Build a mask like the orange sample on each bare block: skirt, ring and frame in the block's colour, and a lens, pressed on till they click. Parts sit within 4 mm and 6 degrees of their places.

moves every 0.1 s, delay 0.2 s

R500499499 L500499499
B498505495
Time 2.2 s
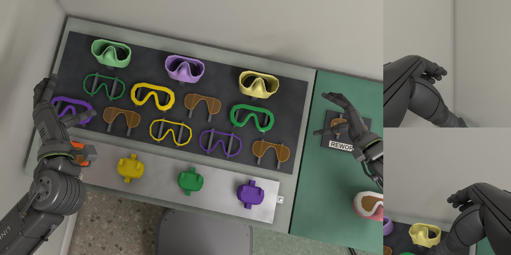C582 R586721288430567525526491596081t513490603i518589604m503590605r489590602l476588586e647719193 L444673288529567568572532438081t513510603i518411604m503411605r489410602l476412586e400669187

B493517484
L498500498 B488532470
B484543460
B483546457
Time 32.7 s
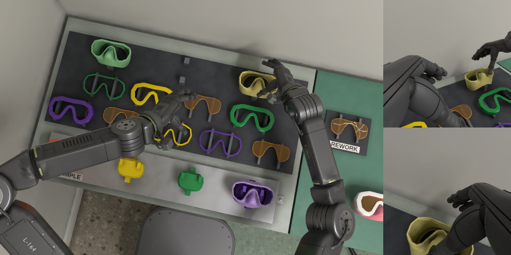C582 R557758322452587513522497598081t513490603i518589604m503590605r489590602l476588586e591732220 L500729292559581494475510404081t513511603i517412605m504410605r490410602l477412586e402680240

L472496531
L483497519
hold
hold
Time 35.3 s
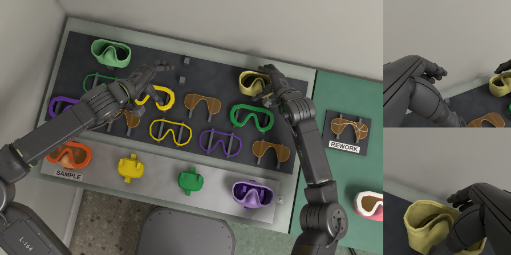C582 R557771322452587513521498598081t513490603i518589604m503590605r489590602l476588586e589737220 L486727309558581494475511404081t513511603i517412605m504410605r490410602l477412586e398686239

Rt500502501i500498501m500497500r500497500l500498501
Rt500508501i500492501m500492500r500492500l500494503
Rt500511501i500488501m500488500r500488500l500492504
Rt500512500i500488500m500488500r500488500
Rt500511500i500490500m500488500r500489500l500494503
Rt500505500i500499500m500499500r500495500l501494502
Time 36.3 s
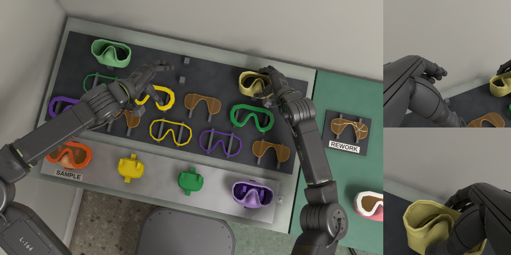C582 R557771322452587513521497598063t514501604i518576606m503576605r489576602l477576591e589737220 L486727309558581494475511404081t513511603i517412605m504410605r490410602l477412586e398686239

R500492499
R500485499l500497501
R499477497t498519499l500498501
R490470491
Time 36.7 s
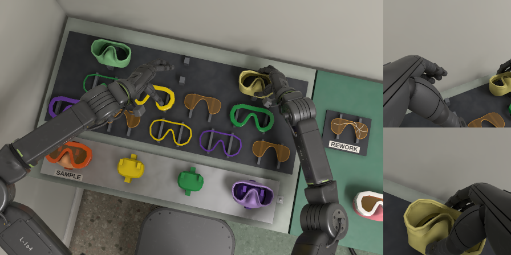C582 R557770322452587513521498598060t514503605i518575606m503576605r489577602l476576591e589736220 L486727309558581494475511404081t513511603i517412605m504410605r490410602l477412586e398686239

R479466484
R465471475
R455478469r501497500l501499500
R450484465e499509496
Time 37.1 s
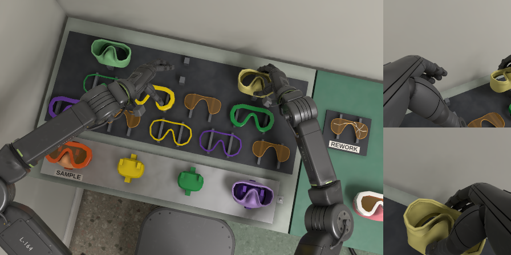C582 R554761320452587513521497598060t514503605i517575606m503575605r489577602l476577591e592734219 L486727309558581494475511404081t513511603i517412605m504410605r490410602l477412586e398686239

R447487464
R447488464t498519499l501498501
R447490464
R447491464e489502507
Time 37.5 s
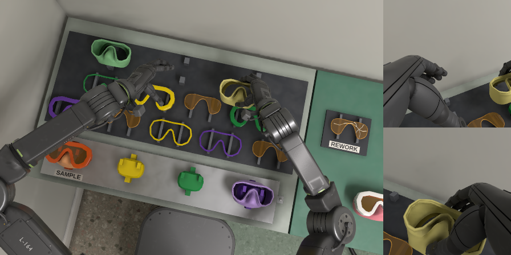C582 R538754309452587513522497598060t513503605i517575606m503576605r490577602l477576591e593736218 L486727309559581494475511404081t513511603i517412605m504410605r490410602l477412586e398686239

R447491464e491491511
R447492464r500497500l501499500e492480515
R447494464500500500500e491472518
R447496463e486468521
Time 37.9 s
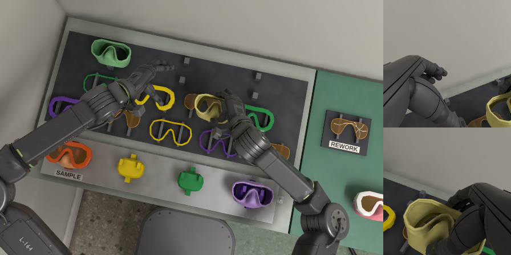C582 R521752299452587513521497598060t513503605i517575606m503575605r490577602l477577591e590736220 L486727309558581494475511404081t513511603i517412605m504410605r490410602l477412586e398686239

R447496463e482466522
R448497463e475464523
R448498464e468462523
R448500464e462459522
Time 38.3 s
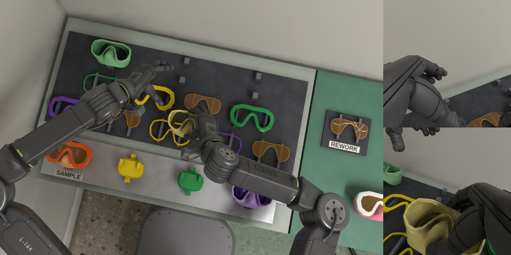C582 R500750285452587514522497598060t513503605i517575606m503575605r490576602l477576591e585726227 L486727309558581494475511404081t513511603i517412605m504410605r490410602l477412586e398686239

R448501464e456459520
R449501463e451459516 Le501500501
R449501464e448463512
R453501466e447473507
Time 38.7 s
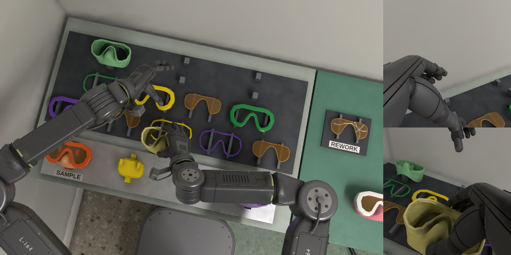C582 R481750273452587514522497598060t513503605i517575606m503575605r490576602l477576591e572712234 L486727309559581494475511404081t513511603i517412605m504410605r490410602l477412586e398686239

R457503469
R466504475
R474503482
R486503488
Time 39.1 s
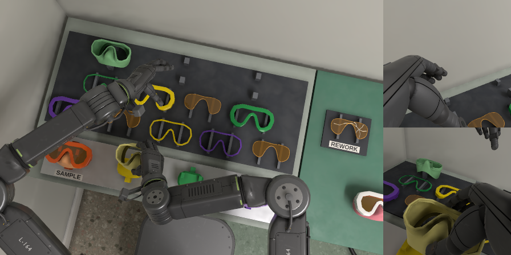C582 R464751261452587513522497598060t513503605i517575606m503575605r490576602l477576591e554702238 L486728309559581494475511404081t513511603i517412605m504410605r490410602l477412586e399686239

R494502494
hold
hold
R501499499
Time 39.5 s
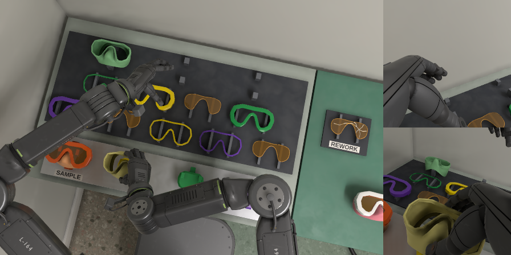C582 R457752256452587513522497598060t513503605i517575606m503575605r490576602l477576591e547703238 L486727309559581494475511404081t513511603i517412605m504410605r490410602l477412586e399686239

R501500499t497519499i500492500
R501504499498499498500
R501510500496497496500
R500514500496497496500
R501517500
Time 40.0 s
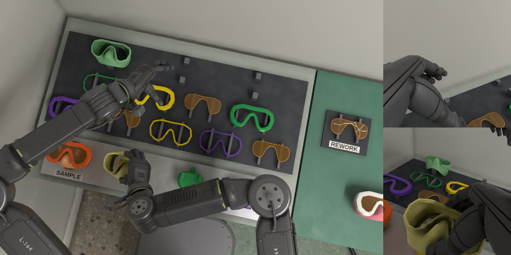C582 R457753256453587512521498598060t513503605i517575606m503575605r490576602l477577591e547704238 L486727309559581494475511404081t513511603i517412605m504410605r490410602l477412586e399686239

R501519499e501517500
R501520499e501528499 Le501498501
R501520499e503533498
R501519499e501534496
